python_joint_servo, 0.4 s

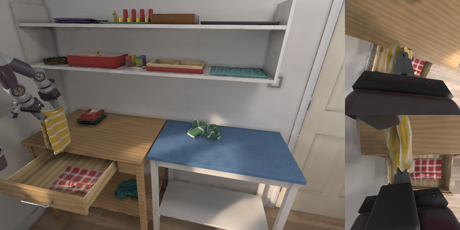R joints -32 25 -8 138 41 -5 -29, 406 12 1082, 44 20 -88, 34 -94 -5, 3. L joints -20 15 45 65 -13 41 -132, 536 54 1085, 28 6 -96, 33 -94 4, 2. Torso joints 801. Base. Camera -173 -1015 1537, 84 35 -42, 40 -92 1
right.servo_j([-0.562, 0.436, -0.136, 2.410, 0.718, -0.091, -0.505])
right.gripper.move(0.003)
left.servo_j([-0.345, 0.268, 0.777, 1.137, -0.232, 0.724, -2.300])
left.gripper.move(0.002)
torso.move(0.801)
base.move(0.000, 0.000, 0.000)

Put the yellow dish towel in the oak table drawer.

right.servo_j([-0.690, 0.446, -0.196, 2.406, 2.003, -0.142, -1.610])
right.gripper.move(0.000)
left.servo_j([-0.318, 0.172, 0.821, 1.219, -0.171, 0.707, -2.441])
left.gripper.move(0.000)
torso.move(0.796)
